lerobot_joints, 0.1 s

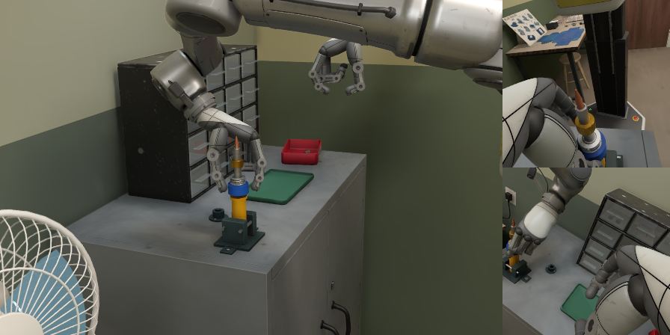R joints 69 66 -49 126 -104 69 -121, 493 -97 1138, -9 23 -97, 93 37 0, 16, tips 16 28 122, 18 74 124, 7 47 80, -11 43 71. L joints 95 41 -102 81 145 -89 -89, 553 167 1011, -25 31 -92, 78 62 0, 26, tips 14 -22 134, 16 -80 135, 7 -47 79, -11 -43 71. Torso joints 779. Base. Camera -66 1000 1364, 55 -78 -30, -82 -57 -2
{"right_j1.pos": 69.3, "right_j2.pos": 66.2, "right_j3.pos": -48.9, "right_j4.pos": 125.6, "right_j5.pos": -104.3, "right_j6.pos": 69.3, "right_j7.pos": -120.9, "right_grip.pos": 16, "right_thumb_x.pos": 15.9, "right_thumb_y.pos": 27.9, "right_thumb_z.pos": 122.4, "right_index_x.pos": 17.8, "right_index_y.pos": 73.8, "right_index_z.pos": 123.6, "right_middle_x.pos": 7.1, "right_middle_y.pos": 46.8, "right_middle_z.pos": 80.4, "right_ring_x.pos": -10.7, "right_ring_y.pos": 43.5, "right_ring_z.pos": 71.1, "left_j1.pos": 95.4, "left_j2.pos": 41.2, "left_j3.pos": -102.3, "left_j4.pos": 81.2, "left_j5.pos": 144.6, "left_j6.pos": -88.9, "left_j7.pos": -88.6, "left_grip.pos": 25, "left_thumb_x.pos": 13.8, "left_thumb_y.pos": -21.7, "left_thumb_z.pos": 134.0, "left_index_x.pos": 15.9, "left_index_y.pos": -79.6, "left_index_z.pos": 135.4, "left_middle_x.pos": 7.1, "left_middle_y.pos": -47.3, "left_middle_z.pos": 79.2, "left_ring_x.pos": -10.6, "left_ring_y.pos": -43.4, "left_ring_z.pos": 70.6, "t1.pos": 778.5, "forward.pos": 0.0, "left.pos": 0.0, "turn_left.pos": 0.0}

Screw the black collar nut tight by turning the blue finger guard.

{"right_j1.pos": 69.3, "right_j2.pos": 66.2, "right_j3.pos": -48.9, "right_j4.pos": 125.7, "right_j5.pos": -104.3, "right_j6.pos": 69.3, "right_j7.pos": -120.9, "right_grip.pos": 16, "right_thumb_x.pos": 15.7, "right_thumb_y.pos": 27.9, "right_thumb_z.pos": 122.3, "right_index_x.pos": 17.4, "right_index_y.pos": 73.0, "right_index_z.pos": 123.6, "right_middle_x.pos": 7.1, "right_middle_y.pos": 46.8, "right_middle_z.pos": 79.7, "right_ring_x.pos": -10.7, "right_ring_y.pos": 43.5, "right_ring_z.pos": 71.2, "left_j1.pos": 89.3, "left_j2.pos": 51.8, "left_j3.pos": -94.7, "left_j4.pos": 87.3, "left_j5.pos": 145.0, "left_j6.pos": -75.3, "left_j7.pos": -67.1, "left_grip.pos": 25, "left_thumb_x.pos": 14.3, "left_thumb_y.pos": -21.5, "left_thumb_z.pos": 134.1, "left_index_x.pos": 16.6, "left_index_y.pos": -79.2, "left_index_z.pos": 135.4, "left_middle_x.pos": 7.0, "left_middle_y.pos": -47.5, "left_middle_z.pos": 79.5, "left_ring_x.pos": -10.6, "left_ring_y.pos": -43.2, "left_ring_z.pos": 70.9, "t1.pos": 778.8, "forward.pos": 0.0, "left.pos": 0.0, "turn_left.pos": 0.0}
